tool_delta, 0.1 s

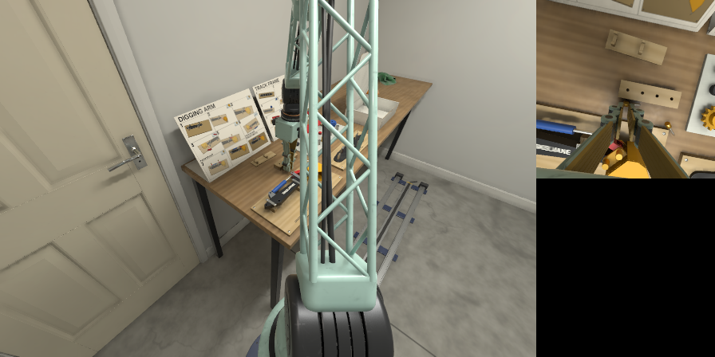R 93 624 783, 0 100 0, 61 0 80, 10. Base. Head -49 42. Camera 659, 0 67 74, 100 0 0

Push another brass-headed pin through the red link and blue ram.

R501496499500500500490 B500500500
